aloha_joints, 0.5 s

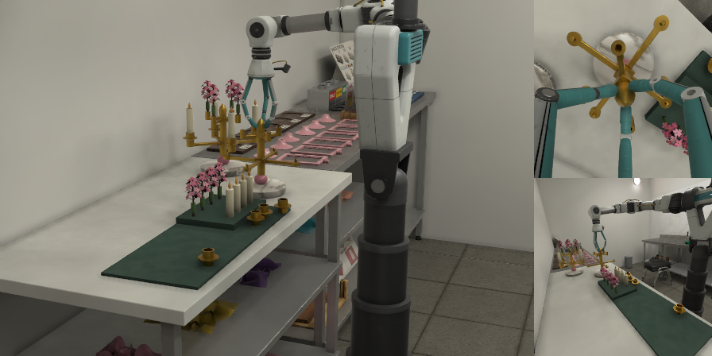R joints 106 69 -114 73 -82 83 85, 536 -511 219, 0 1 -100, -13 99 1, 21, tips 0 -14 198, 17 5 199, -14 13 199. Torso joints 486. Base. Camera -466 1800 728, 38 -89 -26, -92 -39 0
[1.843, 1.210, -1.990, 1.277, -1.433, 1.441, 1.477, 0.12, 0.000, -0.014, 0.198, 0.017, 0.005, 0.199, -0.014, 0.013, 0.199, 0.486, 0.000, 0.000, 0.000]

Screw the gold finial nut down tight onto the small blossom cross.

[1.844, 1.208, -1.989, 1.274, -1.431, 1.443, 1.482, 0.12, 0.000, -0.015, 0.198, 0.018, 0.005, 0.200, -0.015, 0.013, 0.200, 0.486, 0.000, 0.000, 0.000]
